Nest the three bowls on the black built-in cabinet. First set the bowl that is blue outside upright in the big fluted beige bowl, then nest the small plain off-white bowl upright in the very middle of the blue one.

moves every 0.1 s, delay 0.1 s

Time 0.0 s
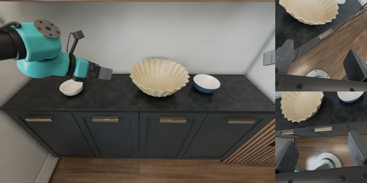C542 R605549337473568568596527511094 L467565355570551550566479428094

hold
R500504504
R501510511500499499500
R502517519499497496500
R504524526499494492500
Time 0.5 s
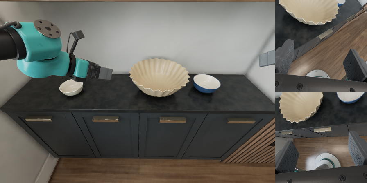C542 R606552340473568568596526513094 L467565355570551550566479428094

R504529531499491488500
R504529532499489487500
R504528531499489486500
R504529531498489486500
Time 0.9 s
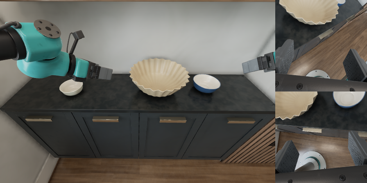C542 R608564354475574563596510526094 L467565355570551550566479428094

R503528531498488486500
R504529531498487487500
R504528531498487487500
R504529531498488488460
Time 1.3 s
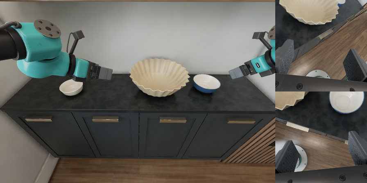C542 R610577367480580556589492544094 L467565355570551550567479428094

R504528531498488488460
R504528530497487488460
R503529531497486488460
R504529530497486489461
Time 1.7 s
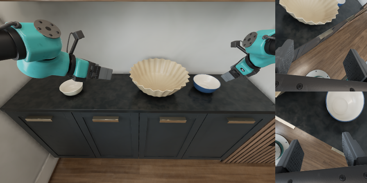C542 R611589381484586548576479562069 L467565355570551550567479428094

R504530529497486489500
R503531529497486489500
R502532527496486490500
R502534525496486490500
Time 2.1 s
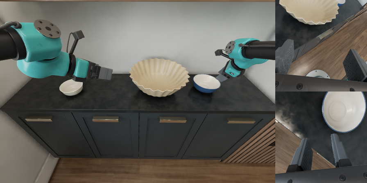C542 R613603394489591541556472578034 L467565355570551550567479428094

R501536523497487491500
R500538522497488492500
R499532517498491494500
R498525511499496497500
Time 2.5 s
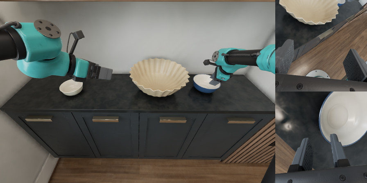C542 R614619404493594534536471589034 L467565355570551550567479428094

R499515506
R500506502500500500500
hold
R500499500
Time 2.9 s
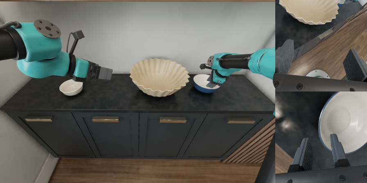C542 R613624406494594533533471590034 L467565355570551550566479428094

hold
hold
R502508502
R503517504
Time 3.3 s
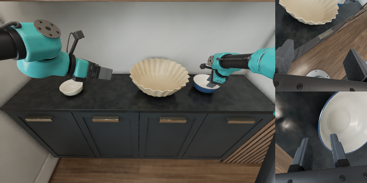C542 R613624406494594533533471590034 L467565355570551550566479428094

R503526506
R502530508
R500528508
R499519507
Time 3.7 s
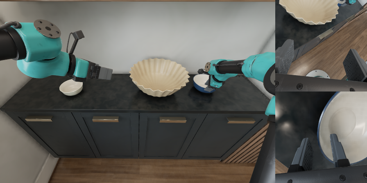C542 R614636409494594533533471590034 L467565355570551550566479428094

R499510503
hold
R500500500
hold
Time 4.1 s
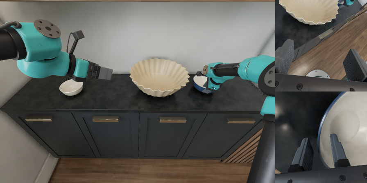C542 R614640410494594533533471590034 L467565355570551550566479428094

R500500500500500500466
hold
hold
hold
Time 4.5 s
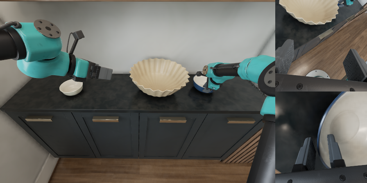C542 R614640410494594533533471590021 L467565355570551550566479428094

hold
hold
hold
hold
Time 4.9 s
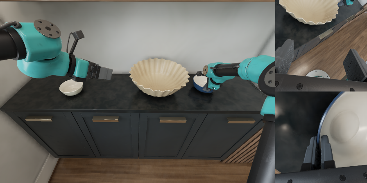C542 R614640410494594533534471589006 L467565355570551550566479428094

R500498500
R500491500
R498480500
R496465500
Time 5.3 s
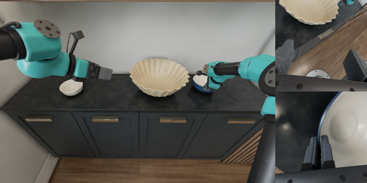C542 R614638410493594532534472590006 L467565355570551550566479428094

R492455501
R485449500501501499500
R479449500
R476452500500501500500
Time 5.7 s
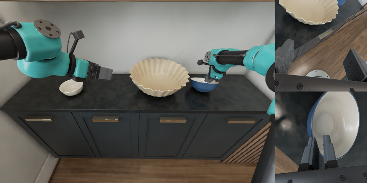C542 R609617410495594533534471589009 L467565355570551550566479428094

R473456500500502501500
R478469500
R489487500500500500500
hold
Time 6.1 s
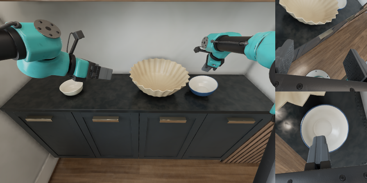C542 R599601410495594533536471589000 L467565355570551550566479428094

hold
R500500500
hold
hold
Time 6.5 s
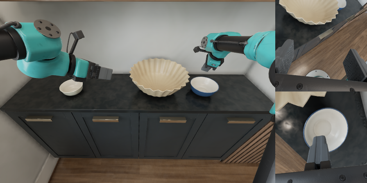C542 R599601410495594533535471589000 L467565355570551550566479428094

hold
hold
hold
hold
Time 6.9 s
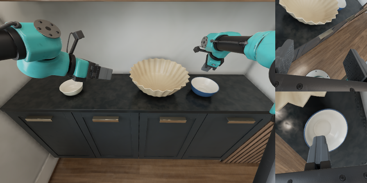C542 R599601410495594533535471589000 L467565355570551550566479428094

R503506496500500500534
R507514491
R511523486500498500500
R514530482500496500500
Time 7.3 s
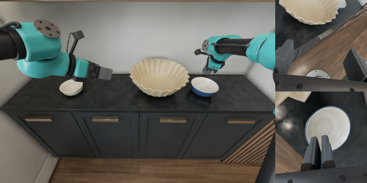C542 R601606408495594533535471589011 L467565355570551550566479428094

R518535478500495500500
R518539477500494499500
R514541484500493499500
R509542492500494500500
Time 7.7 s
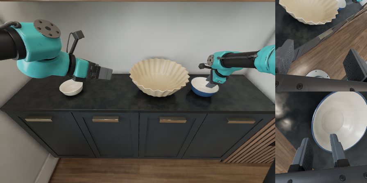C542 R608622398492594533527470592034 L467565355570551550566479428094

R503536500500497500500
R499529505499498500500
R498522507
R499516506
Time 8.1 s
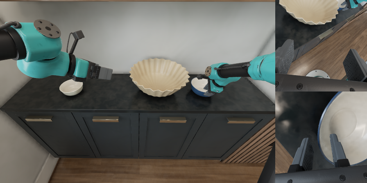C542 R609636399490594531522471593034 L467565355570551550566479428094

R499508503
hold
R499500500
hold
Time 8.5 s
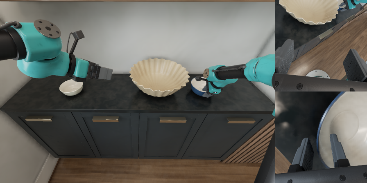C542 R609639400491594531522471593034 L467565355570551550566479428094

hold
hold
R500500500500500500466
hold
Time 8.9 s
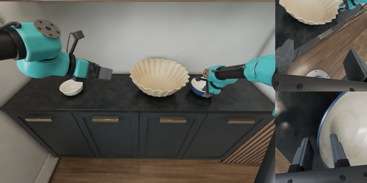C542 R609640400491594531522471593034 L467565355570551550566479428094

hold
hold
hold
hold
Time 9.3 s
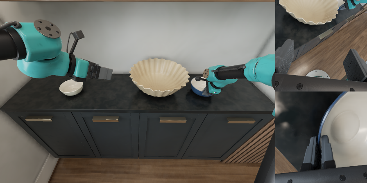C542 R609640400491594532523471593005 L467565355570551550566479428094

hold
hold
R500495500
R500486500
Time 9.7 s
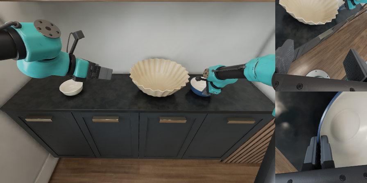C542 R609640400490595531523472593005 L467565355570551550566479428094

R499472501
R498457500
R496448500
R494446501502499500500
